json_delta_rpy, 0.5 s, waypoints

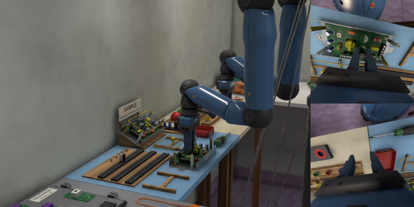R 370 -305 119, 0 0 -100, -9 100 0, 45. L 351 116 58, 0 0 -100, -9 100 0, 20. Base. Camera -392 1637 650, 49 -84 -24, -86 -50 -1

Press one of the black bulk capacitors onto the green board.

{"left": {"position": {"x": 0.1, "y": 0.5, "z": -12.5}, "grip": 0.00}, "base": {"forward": 0.0, "left": 0.1, "turn_left": 0.0}}
